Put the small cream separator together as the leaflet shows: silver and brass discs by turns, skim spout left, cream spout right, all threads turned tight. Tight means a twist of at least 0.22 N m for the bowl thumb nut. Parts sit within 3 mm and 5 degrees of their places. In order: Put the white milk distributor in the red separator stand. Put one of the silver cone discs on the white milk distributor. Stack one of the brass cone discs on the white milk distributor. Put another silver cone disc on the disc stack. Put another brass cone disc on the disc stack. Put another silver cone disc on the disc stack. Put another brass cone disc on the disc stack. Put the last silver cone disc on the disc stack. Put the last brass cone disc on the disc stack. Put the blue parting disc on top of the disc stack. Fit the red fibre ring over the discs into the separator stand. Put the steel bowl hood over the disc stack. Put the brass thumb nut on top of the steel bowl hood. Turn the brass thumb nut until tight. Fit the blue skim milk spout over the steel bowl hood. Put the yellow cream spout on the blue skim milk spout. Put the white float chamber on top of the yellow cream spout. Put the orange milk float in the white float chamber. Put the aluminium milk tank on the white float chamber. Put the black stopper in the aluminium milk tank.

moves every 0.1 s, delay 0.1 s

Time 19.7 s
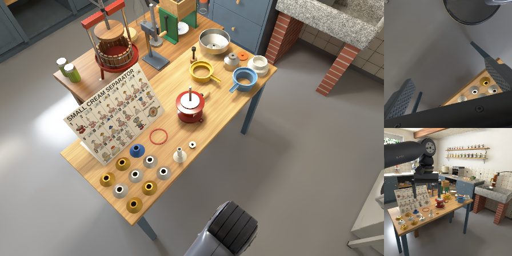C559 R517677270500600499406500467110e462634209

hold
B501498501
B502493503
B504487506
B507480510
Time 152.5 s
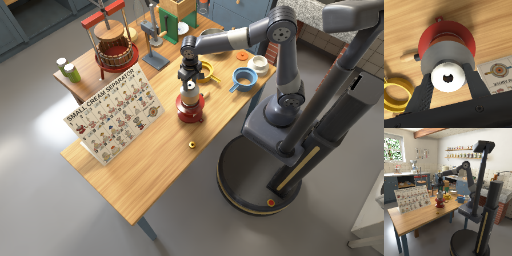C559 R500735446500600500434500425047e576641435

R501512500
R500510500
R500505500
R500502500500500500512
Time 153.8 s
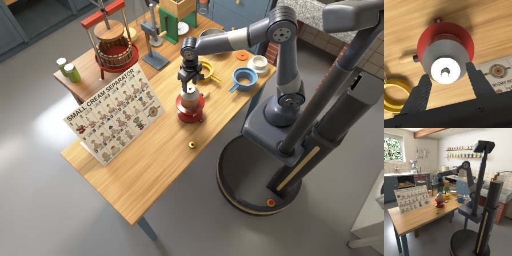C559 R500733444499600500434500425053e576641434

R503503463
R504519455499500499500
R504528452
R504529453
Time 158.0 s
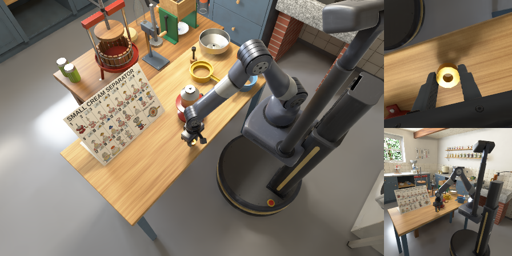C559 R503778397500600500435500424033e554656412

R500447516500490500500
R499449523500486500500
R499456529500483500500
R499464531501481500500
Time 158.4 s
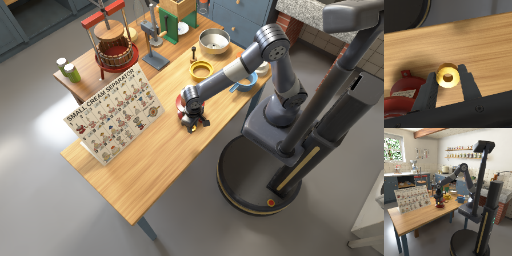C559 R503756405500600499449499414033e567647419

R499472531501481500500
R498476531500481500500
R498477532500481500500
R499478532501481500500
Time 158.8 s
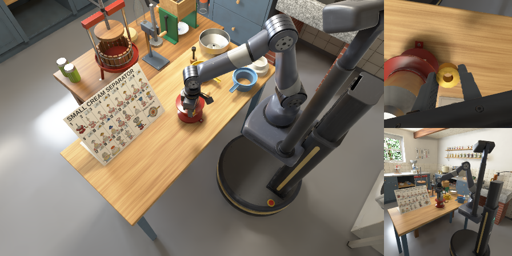C559 R502744419500600499476499403033e574642425

R500478532501481501500
R500478532500481501500
R499477531500481500500
R499478531501481500500
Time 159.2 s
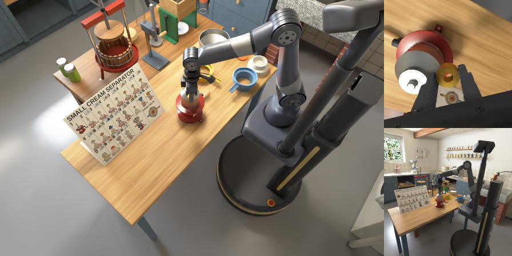C559 R501734432500600499505499400033e578640430

R499483530501481500500
R499489527500483500500
R500501519500489500500
R501512510501494500500
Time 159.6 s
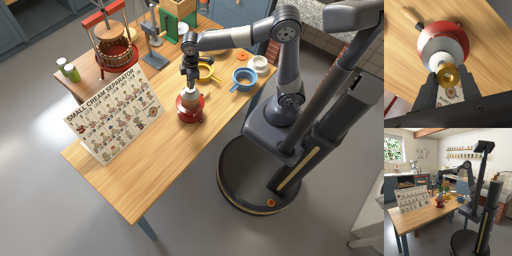C559 R500728444500600499530499405033e579640434

R501511504
hold
hold
hold
R501504500
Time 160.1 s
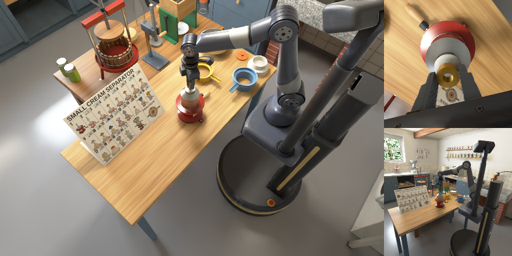C559 R501731446500600500534500406033e577641435

R501509500
R501509500
R501506500
hold
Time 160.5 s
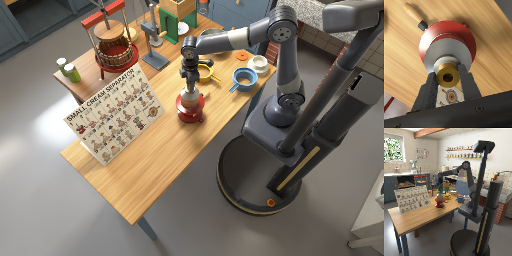C559 R500735446500600500533500406033e576641435

hold
hold
R501499500499523500500
R501499500499547500500
R501499500499555500500
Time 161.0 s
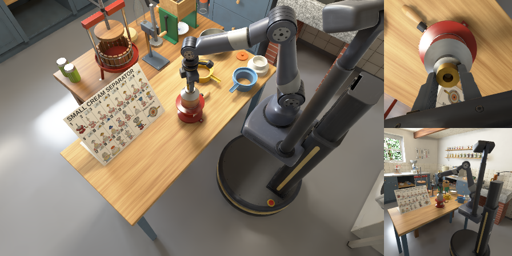C559 R500735446500600500520500402033e576641435

R501499500499556500500
R501499500499556500500
R501499500499556500500
R501499500498555500500
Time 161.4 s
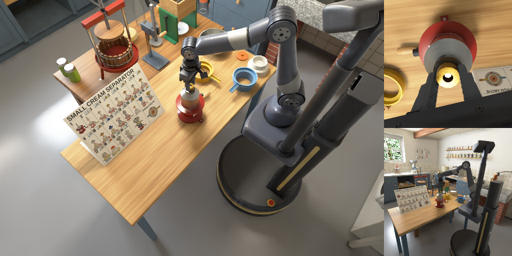C559 R500735446500600500449500414033e576641435

R501499500498556500500
R501499500499557500500
R501499500500556500500
R501499500499556500500
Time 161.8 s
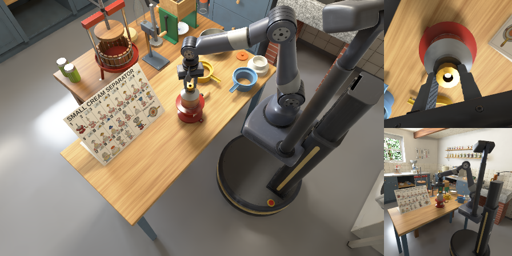C559 R500735446500600500400500492033e576641435

R501499500499556500500
R501499500499556499500
R501499500499556499500
R501499500499556499500
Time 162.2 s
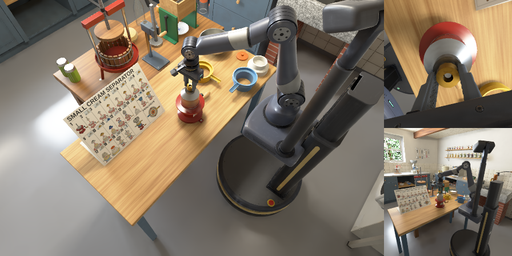C559 R500735446499600500421500562033e576641435

R501499500499552499500
R501499500499533499500
R501499500499512500500
hold
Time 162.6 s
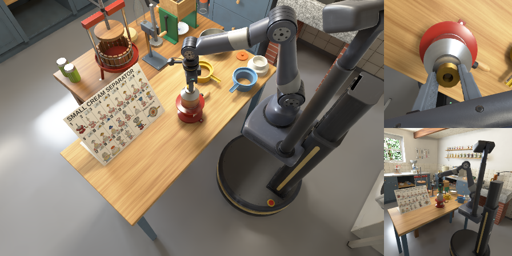C559 R500735446500600500490500599033e576641435

hold
R501500500500500500511
hold
hold
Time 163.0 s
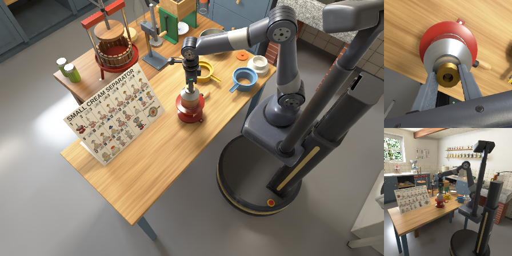C559 R500735446500600500492500600039e576641435

hold
R501499501500488500500
R501499501500465500500
R501499500500449500500
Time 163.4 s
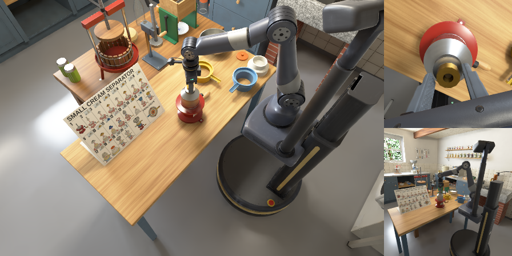C559 R500735446500600500485500599044e576641435

R502499500500446501500
R502500500500446501500
R501500501500444500500
R500499500501444500500
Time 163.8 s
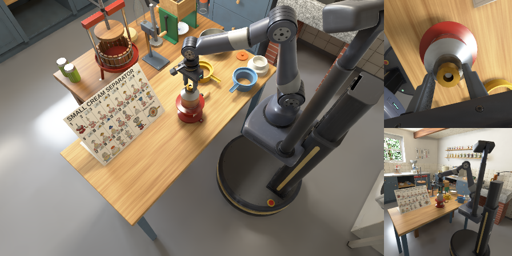C559 R501735446500600500419500559044e576641435

R501499500501444501500
R502499500500445501500
R501499501500446500500
R501500501500446500500
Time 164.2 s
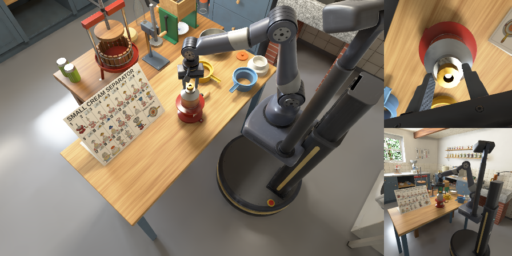C559 R501735446500600500402500478044e576641435

R501500500500446500500
R501499500500445501500
R501499500501444501500
R501499501501444501500
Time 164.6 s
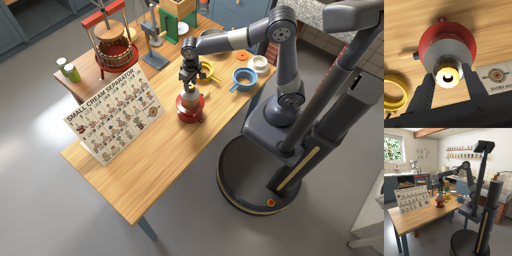C559 R500735446500600500450500414044e576641435

R501500501500445500500
R501500500500446500500
R501499500501445500500
R501499500501445501500
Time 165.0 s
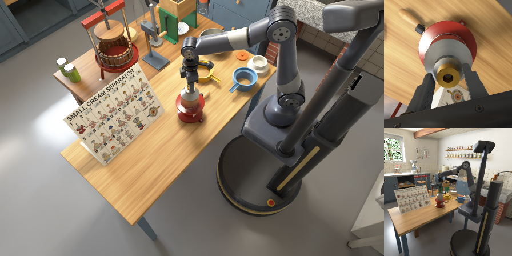C559 R500736446500600500532500405044e576641435

R501499500500445501500
R501499501500446500500
R501499501501446500500
R501500500501445501500
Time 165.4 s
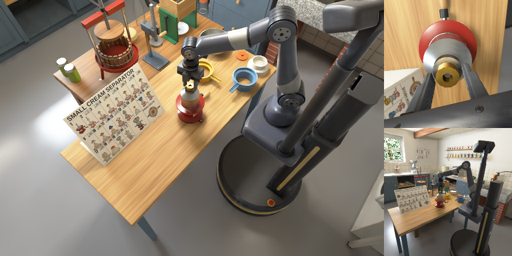C559 R500735446500600500592500460044e576641435

R501500500500445501500
R501499501500445500500
R501499501500445500500
R501500500500445501500
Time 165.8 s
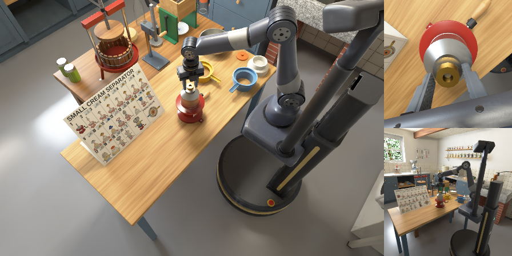C559 R500735446500600500591500541044e576641435

R501500500500445501500
R501499500501457501476
R501499500501479500500
R501499500500495500500
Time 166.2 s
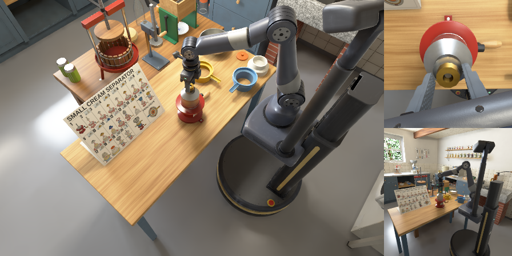C559 R500736446500600500537500593043e576641435

hold
hold
hold
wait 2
R501500500500524500500
